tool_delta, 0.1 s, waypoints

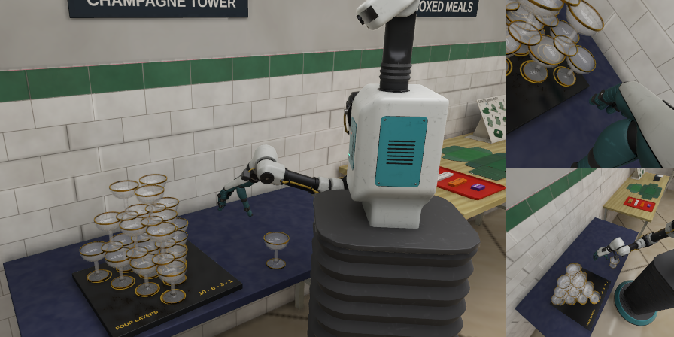R -61 622 1345, -1 100 0, -89 -1 45, 96, tips 15 -11 123, 21 103 125, 4 105 125, -13 106 122, -28 103 103. Base. Camera 825, 0 33 94, 100 0 0

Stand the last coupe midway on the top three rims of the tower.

R492488516500500500500t500499500i500502500m500500500r500501500l501500500 B500500500
